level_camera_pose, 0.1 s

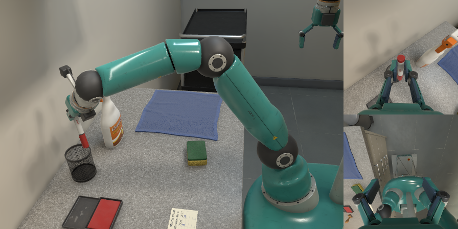R 473 427 968, 0 100 0, 98 0 -21, 96. L -314 494 732, -47 69 55, 77 3 63, 15. Camera 728, -3 57 82, 100 5 0
R618607492500600500598500479096 L422624433453569555577503563015

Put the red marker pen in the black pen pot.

L417622430450565557575500566001
